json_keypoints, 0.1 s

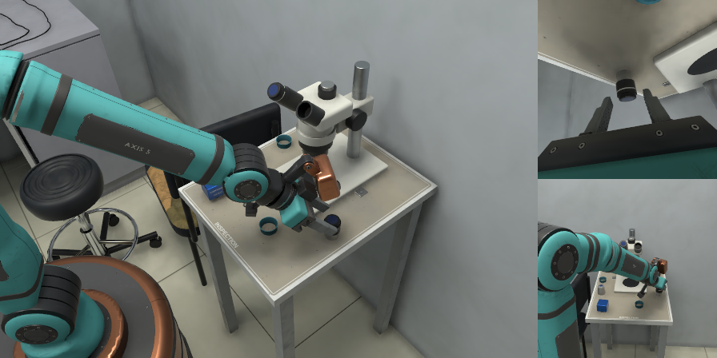R 686 0 61, 69 0 -72, 1 100 0, 54. Camera 516 -572 777, 7 70 -71, 99 -16 -5
{"arm": {"points": [603.0, 0.8, 147.3, 685.8, -36.5, 60.7, 686.2, 37.1, 60.7]}}

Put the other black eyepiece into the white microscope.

{"arm": {"points": [614.3, 0.1, 129.0, 698.2, -36.5, 43.0, 698.0, 37.1, 43.0]}}
